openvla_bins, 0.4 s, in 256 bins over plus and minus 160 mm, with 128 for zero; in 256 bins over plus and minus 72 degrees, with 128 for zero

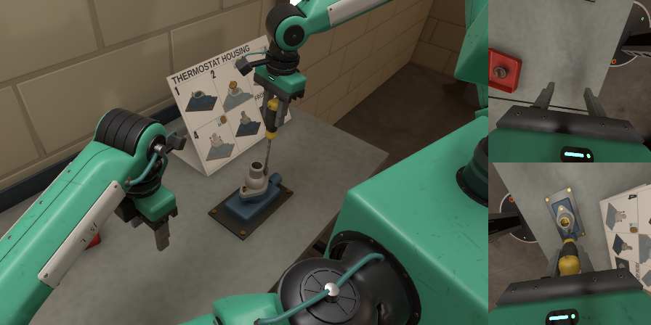R 67 -105 818, -7 74 67, -63 -55 54, 32. L -166 120 622, -7 73 68, 76 48 -44, 60. Base. Camera 738, 6 -74 -67

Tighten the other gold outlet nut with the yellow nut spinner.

128 124 124 128 122 123 49 128 128 128 128 128 128 140 128 128 128
